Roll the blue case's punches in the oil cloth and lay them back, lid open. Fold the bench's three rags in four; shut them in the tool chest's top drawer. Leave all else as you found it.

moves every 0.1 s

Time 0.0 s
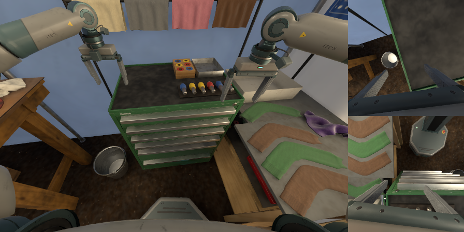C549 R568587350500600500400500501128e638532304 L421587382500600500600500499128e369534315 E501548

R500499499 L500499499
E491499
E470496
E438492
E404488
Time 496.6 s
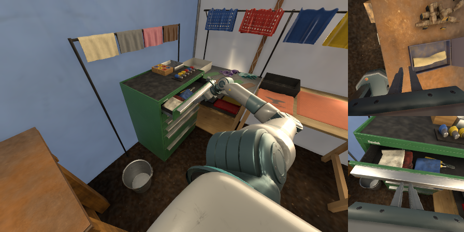C542 R538633439449577539561500579018e612592339 L339595186483598513423479560020e387551104 E448542

R480499515e489491520
R481499515e489490520
R481498515e489490519
R481498515e489489519
R481498515
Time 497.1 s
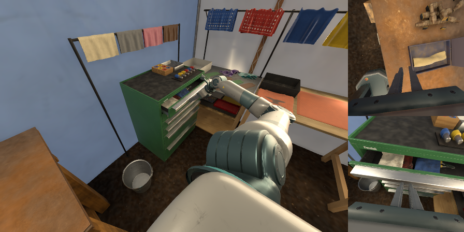C542 R531633445449577539561500579018e608588346 L339595186483598513423479560020e387551104 E448542

R480498516e490480520
R480498516e491472521
R481498515e492465522
R484498513e492468520
R487499510e493473516
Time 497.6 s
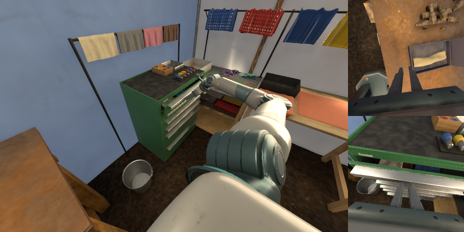C542 R524633450449576539561500579018e605578354 L339595186483598513423479560020e388551104 E448542

R492499506
hold
hold
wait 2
R499499500
hold
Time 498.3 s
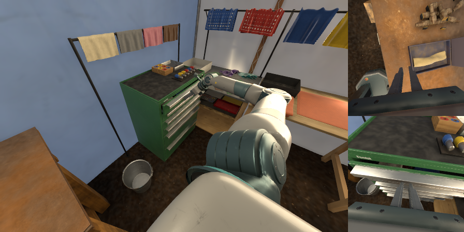C542 R521633453449576539561500579018e604574356 L339595186483598513423479560020e388551104 E448542

R498499501e498489505
R497499502
R496499502
R496499503e496486507
R496499502e496486507
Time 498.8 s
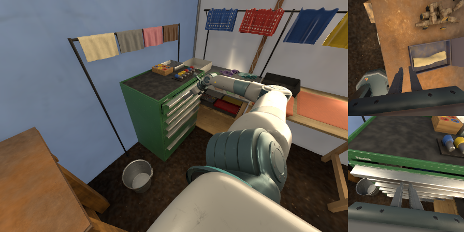C542 R520633453449576539561500579018e603571358 L339595186483598513423479560020e388551104 E448542

R496499502
R496499502
R496499502e496489505
R496499502e496488505
R497500502e496487505
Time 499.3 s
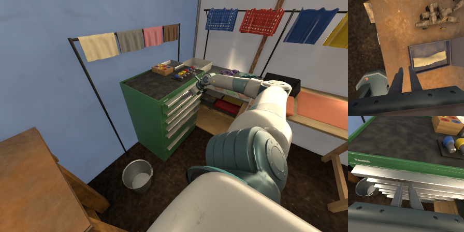C542 R519633454449576540561500579018e602566360 L339595186483598513423479560020e388551104 E448542

R497500502
R497499502
R496499502500499499500
R497499502e494491506
R497499501e494489507
